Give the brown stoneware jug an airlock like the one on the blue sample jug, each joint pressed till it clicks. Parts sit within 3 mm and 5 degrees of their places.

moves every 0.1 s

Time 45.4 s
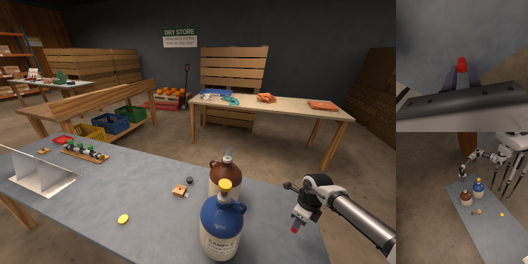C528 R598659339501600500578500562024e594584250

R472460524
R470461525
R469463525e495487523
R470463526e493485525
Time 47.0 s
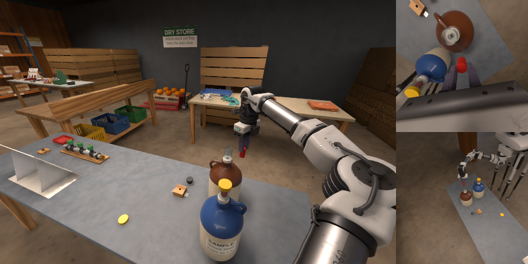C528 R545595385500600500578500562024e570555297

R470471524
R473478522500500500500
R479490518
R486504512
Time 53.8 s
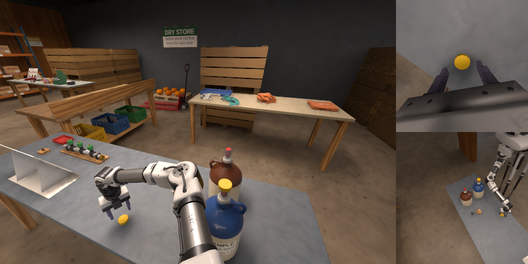C528 R407673362500600500578500562066e490588334

hold
hold
hold
R501509497
R502519496
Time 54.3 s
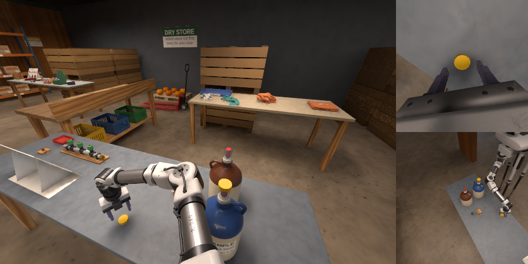C528 R408674361500600500578500562066e490589334

R502524497
R501523499
R500519499
R500514500
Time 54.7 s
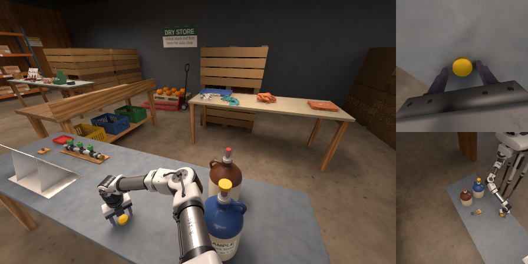C528 R408684360500600500578500562066e489594333

hold
R500502500
R500500500
hold
R500500500500500500460
R500500500500500500460
R500500500500500500460
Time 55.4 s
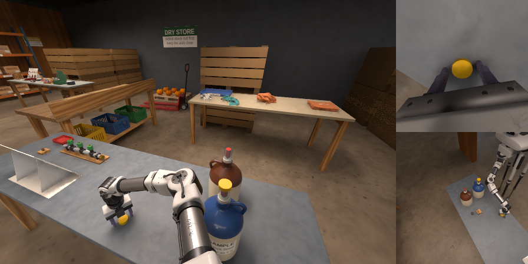C528 R408686360500600500578500562066e489595333

hold
R500500500500500500460
R500500500500500500490
R500497500500500500490
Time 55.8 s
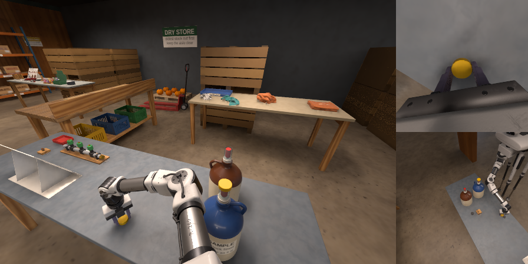C528 R408686360500600500578500562044e489595333

R500485500500500500490
R500470500
R500457500
R500450499
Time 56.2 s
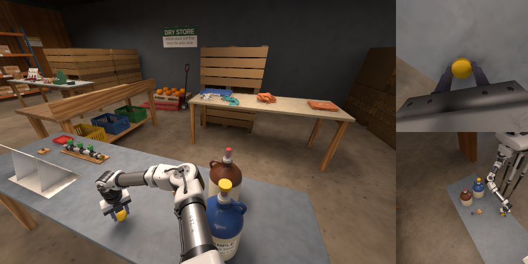C528 R408674360500600501579500562044e491589334

R501446500
R503445500
R508446502
R513448503
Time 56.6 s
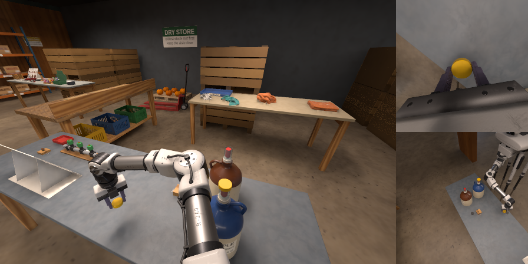C528 R410651361500600501579500562044e495576334

R522451506
R529455508
R537461510
R542467512
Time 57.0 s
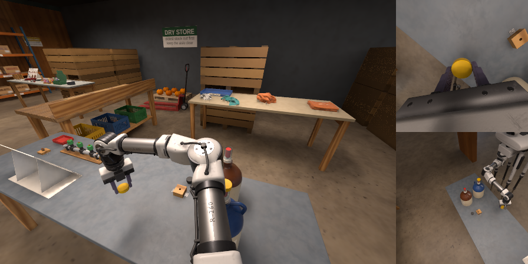C528 R421632364500600501578500562044e506566332

R546474513
R549479514
R551482514
R551482514
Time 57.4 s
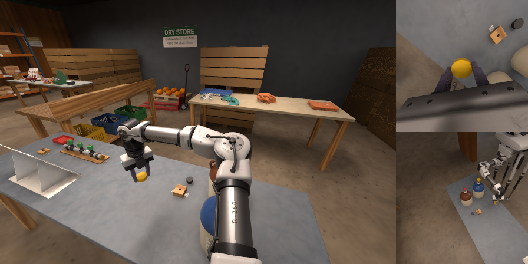C528 R442622370499600501579500562044e523560329

R551482514
R550482514
R551482514499500499500
R551482514
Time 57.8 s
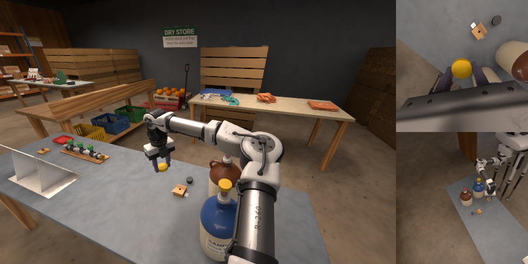C528 R463614375500600500578500562044e537557323

R551482514
R550482514
R550482514
R550482514
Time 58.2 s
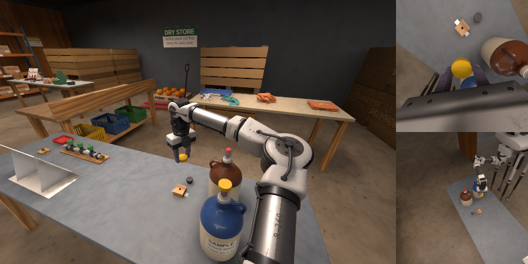C528 R485607381500600500578500562044e548555317

R551482514
R551482514
R551483513
R550483513
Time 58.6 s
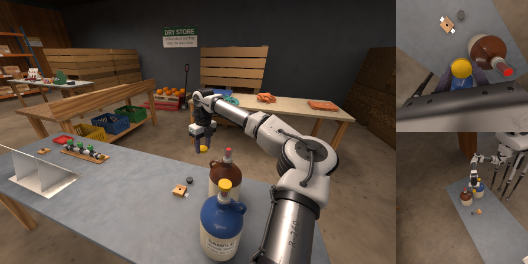C528 R506599387500600500578500562044e554554312

R550485514
R549487514
R545493512
R537500510
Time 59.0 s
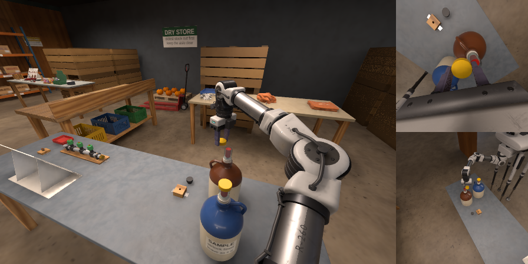C528 R527594393500600500578500562044e557553310

R524509507
R513514504
R505511502
hold
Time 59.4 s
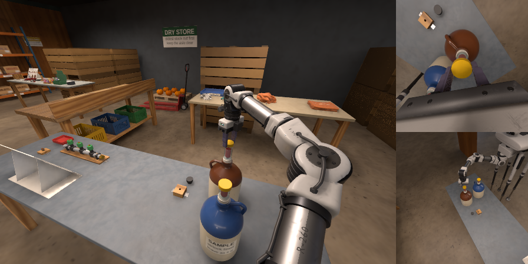C528 R534598395500600500578500562044e559556309

hold
hold
hold
R501502499
R501504499
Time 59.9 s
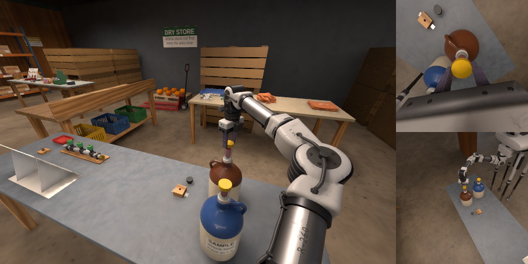C528 R534599395500600500578500562044e559556309

R501506499
R500507500
R500506500
R500505500
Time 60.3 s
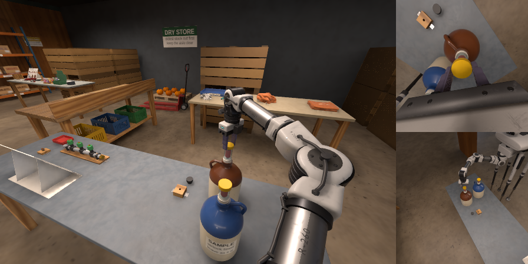C528 R534601394500600500578500562044e560557309

R500505500
R500506500
hold
hold
